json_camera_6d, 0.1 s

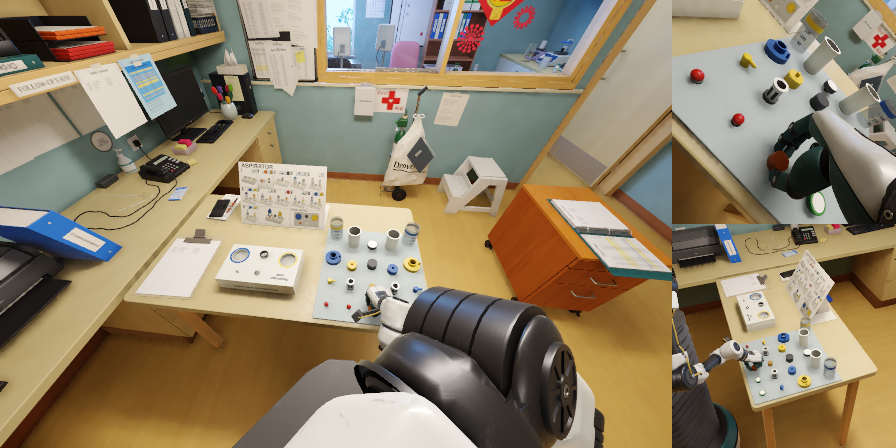R 129 298 796, 0 70 71, -15 -70 70, 23, tips 15 26 125, 24 64 126, 6 64 126, -10 41 66, -21 39 60. Base. Head -43 45. Camera 1562, 0 -71 -71
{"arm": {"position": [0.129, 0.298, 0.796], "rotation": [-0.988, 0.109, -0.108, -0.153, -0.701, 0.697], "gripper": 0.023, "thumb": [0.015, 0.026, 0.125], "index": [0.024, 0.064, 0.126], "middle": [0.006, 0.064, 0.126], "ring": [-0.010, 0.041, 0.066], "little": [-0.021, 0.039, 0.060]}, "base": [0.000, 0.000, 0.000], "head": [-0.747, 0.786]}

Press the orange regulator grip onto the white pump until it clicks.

{"arm": {"position": [0.129, 0.299, 0.796], "rotation": [-0.989, 0.108, -0.106, -0.151, -0.702, 0.696], "gripper": 0.008, "thumb": [0.016, 0.036, 0.122], "index": [0.023, 0.060, 0.124], "middle": [0.006, 0.059, 0.124], "ring": [-0.010, 0.041, 0.064], "little": [-0.021, 0.039, 0.058]}, "base": [0.000, 0.000, 0.000], "head": [-0.747, 0.786]}
